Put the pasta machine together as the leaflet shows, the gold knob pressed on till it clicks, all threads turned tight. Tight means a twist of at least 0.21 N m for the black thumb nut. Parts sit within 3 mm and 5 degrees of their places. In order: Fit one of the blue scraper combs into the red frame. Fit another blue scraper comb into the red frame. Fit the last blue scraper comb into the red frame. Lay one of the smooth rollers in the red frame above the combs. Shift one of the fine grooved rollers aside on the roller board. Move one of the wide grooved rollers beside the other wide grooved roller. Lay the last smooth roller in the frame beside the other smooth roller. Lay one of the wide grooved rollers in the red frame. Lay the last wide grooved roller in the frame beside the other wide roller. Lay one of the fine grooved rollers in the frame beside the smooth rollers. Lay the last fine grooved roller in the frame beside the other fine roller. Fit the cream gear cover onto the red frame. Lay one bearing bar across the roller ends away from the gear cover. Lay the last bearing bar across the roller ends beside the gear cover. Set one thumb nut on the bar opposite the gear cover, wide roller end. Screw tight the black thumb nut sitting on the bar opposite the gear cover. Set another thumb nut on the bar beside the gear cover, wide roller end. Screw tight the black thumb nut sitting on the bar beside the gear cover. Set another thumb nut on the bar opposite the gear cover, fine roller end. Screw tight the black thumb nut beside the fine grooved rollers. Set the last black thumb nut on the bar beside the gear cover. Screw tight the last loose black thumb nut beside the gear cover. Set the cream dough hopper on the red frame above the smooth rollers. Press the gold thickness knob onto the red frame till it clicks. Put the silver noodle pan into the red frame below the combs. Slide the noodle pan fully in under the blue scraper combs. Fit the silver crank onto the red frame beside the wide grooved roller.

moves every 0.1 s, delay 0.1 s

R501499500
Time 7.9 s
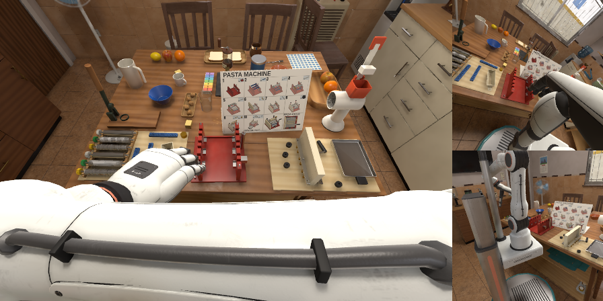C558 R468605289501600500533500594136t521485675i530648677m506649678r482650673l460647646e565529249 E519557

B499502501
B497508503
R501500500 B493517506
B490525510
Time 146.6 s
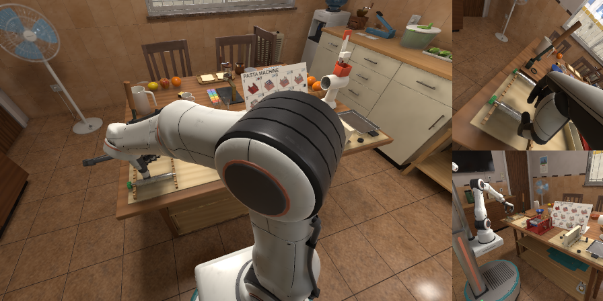C546 R427652365503600498469503595013t524542655i525591656m509562605r486557593l470555585e514534284 E482546

R503531500
R503518500
R503506500
hold
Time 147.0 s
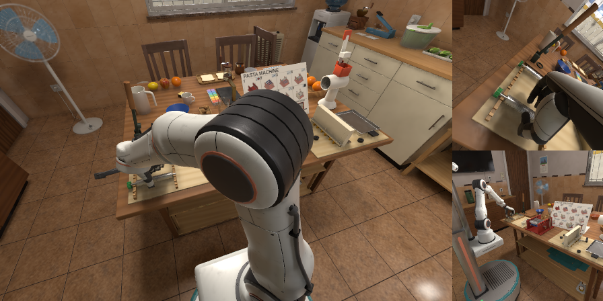C546 R427659365502600498469502595013t524542655i525591656m509562605r486557593l470555585e511535287 E482546

hold
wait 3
R502499500
R503499501
hold
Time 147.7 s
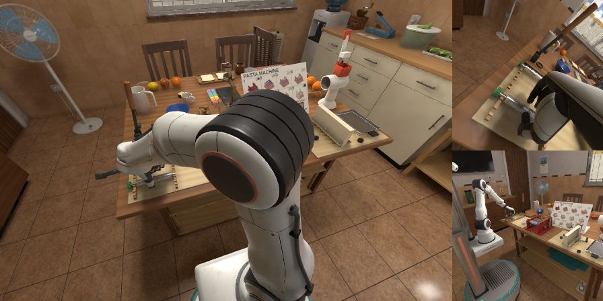C546 R427659366502600498469502595013t524542655i525591656m509562605r486557593l470555585e511535287 E482546

hold
R500500499
R498504499501500501500
R496509500502500501500
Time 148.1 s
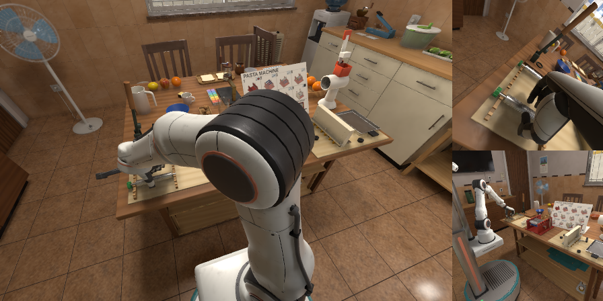C546 R427660366501600499469501595013t524542655i525591656m509562605r486557593l470555585e510535287 E482546

R497513500
R499513500
R501508499
hold
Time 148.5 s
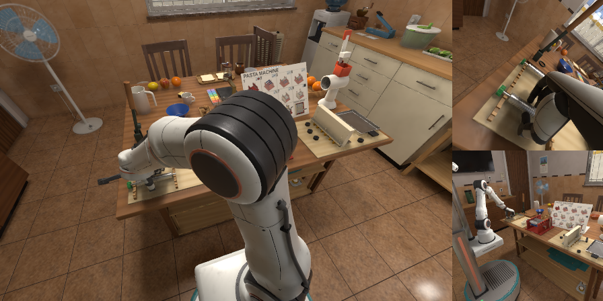C546 R426665366501600500469500595013t524542655i525591656m509562605r486557593l470555585e507536289 E482546

hold
Rt500503500i500497500
R501499500t500505500i500495500
hold
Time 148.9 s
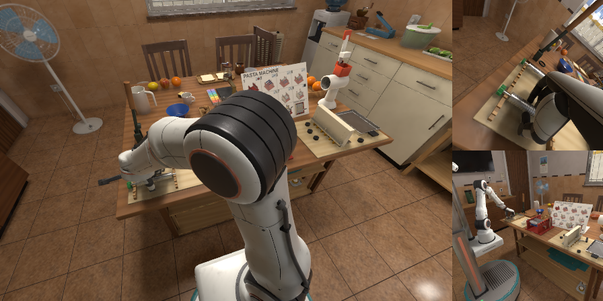C546 R426665366501600500469500595010t525544655i525589657m509562605r486557593l470555585e507536289 E482546

Rt500499499i500499499
Rt500503498i501496498m500500498r500500499l500500498
Rt501508496i502491496m500499495r500500496l500500496
Rt501511495i502489495l501500496
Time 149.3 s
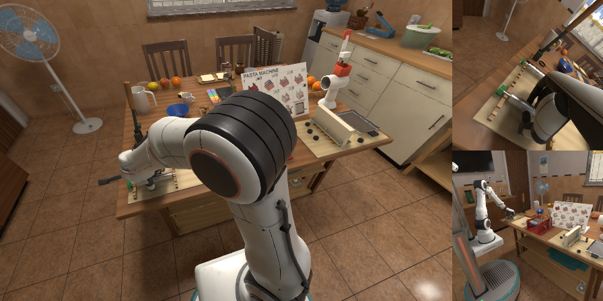C546 R426665366501600500469500595008t525545654i525587656m509561602r486557591l470555582e507536289 E482546

Rm500500495r500500496l501501496
Rt501512496i502489495m500500495r499500496l501501496
Rt501511496r499500496
Rm500500496r500501496l500501497
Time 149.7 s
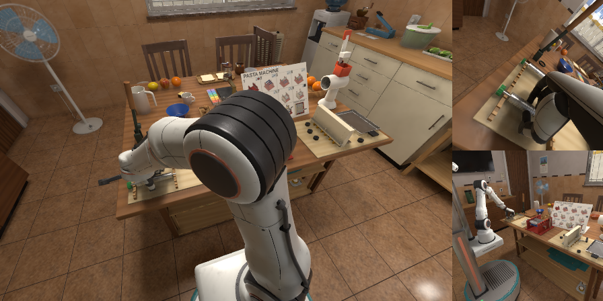C546 R426665366501600500469500595007t525546654i526587656m509561596r486557586l470556578e507536289 E482546

R501497500m500500496r500501496l500501497
R501489500
R502480500m500501496r500501496l500501497
R508474504
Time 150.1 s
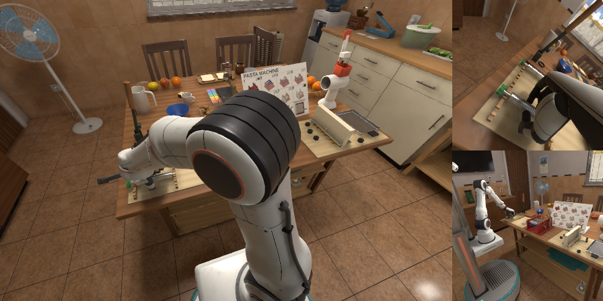C546 R427660366501600500469500595007t525546654i526587656m509562591r486558581l469558574e510535287 E482546

R515472508499500500500
R527473515497500499500m500502498r499502499l500501499
R537475521497499499500
R541476524497499499500
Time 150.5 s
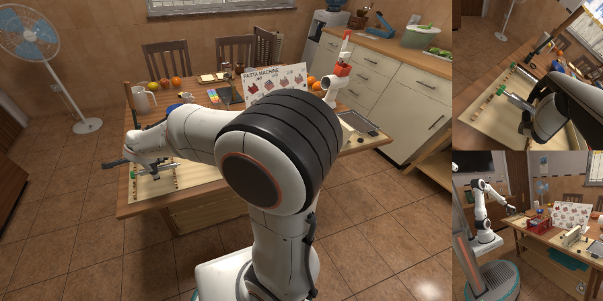C546 R437650372501600497468503595008t525546654i526587656m509564589r486560580l469559573e518533284 E482546

R542475524496500499500
R541476524496500499500
R542476524497500498500
R542476523497500498500
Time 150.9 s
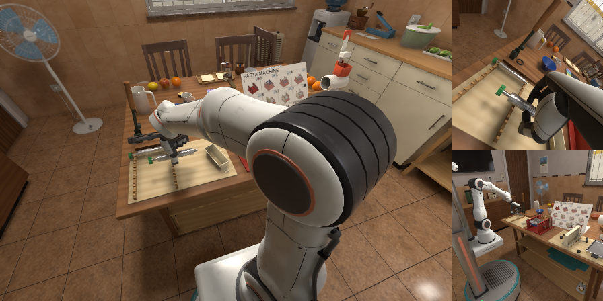C546 R455640382502600492468509594008t525546654i526587656m509564589r486560580l469559572e525532281 E482546

R542477524497499498500
R543481524497499498500
R544485525497500498500
R545490526497500498500
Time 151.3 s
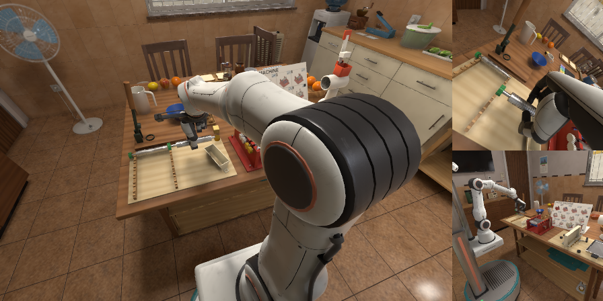C546 R476631394503599486467514593008t525546654i526587656m509564589r486560580l469559572e527532282 E482546

R545495525496500498500
R546498526496500497500
R545500526497499498500
R546501526497499498500
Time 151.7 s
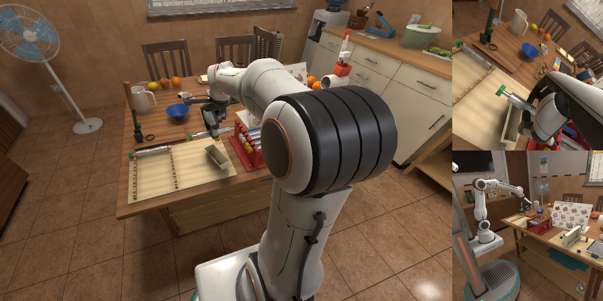C546 R493631404505598480467520592008t524546654i526587656m509564589r486560580l469559572e527533290 E482546

R546501526497500498500
R545502526497500498500
R545503525497500498500
R546502525497500498500
